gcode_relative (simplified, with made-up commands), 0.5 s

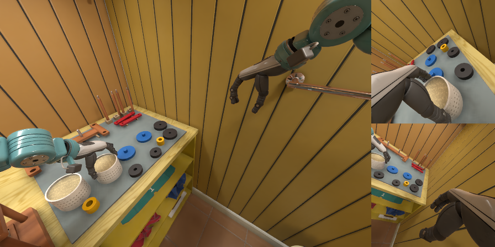R 502 -238 304, 0 0 -100, 91 41 -1, 56, tips 15 11 125, 21 82 125, 4 82 125. L 523 254 73, 0 0 -100, -93 36 0, 87, tips 16 4 124, 21 -99 126, 4 -98 125. Base. Head -8 36. Camera 188 -12 478, 80 -11 -59, -14 -99 0

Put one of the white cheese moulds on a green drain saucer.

T1 G91 G1 X0.0 Y0.0 Z0.0 A0.0 B0.0 C0.0 S56.0
T2 G91 G1 X0.3 Y0.0 Z10.2 A0.0 B0.0 C0.0 S72.4
